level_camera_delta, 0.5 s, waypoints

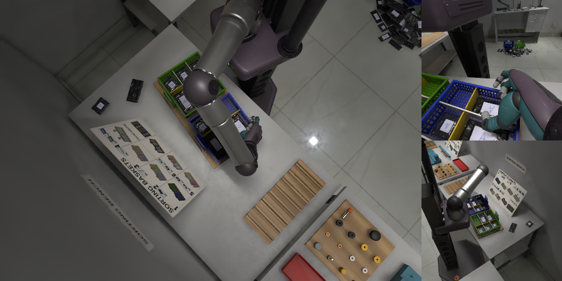R 134 1130 261, -38 76 53, 81 0 58, 39, tips 15 10 115, 15 84 117, 6 44 74, -10 39 65, -21 39 59. Base. Camera 1972, 0 99 16, 100 0 0

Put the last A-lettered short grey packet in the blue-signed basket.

R470430510495522500499t499500501i500500500m500500500r500501500l500500501 B500500500
